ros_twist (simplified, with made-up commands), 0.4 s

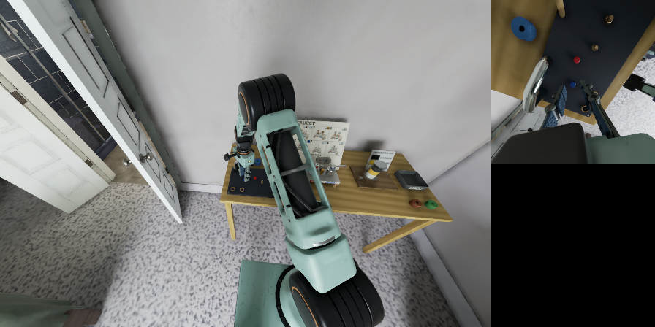R 530 205 46, 0 -1 -100, -76 -65 0, 34. Base. Camera -2 143 739, 66 7 -75, 10 -99 0

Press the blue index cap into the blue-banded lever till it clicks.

twist: {linear: {x: -0.001, y: 0.002, z: -0.004}, angular: {x: 0.00, y: 0.00, z: 0.00}}
gripper: {position: 0.034}
cmd_vel: {linear: {x: 0.000, y: 0.000}, angular: {z: 0.000}}
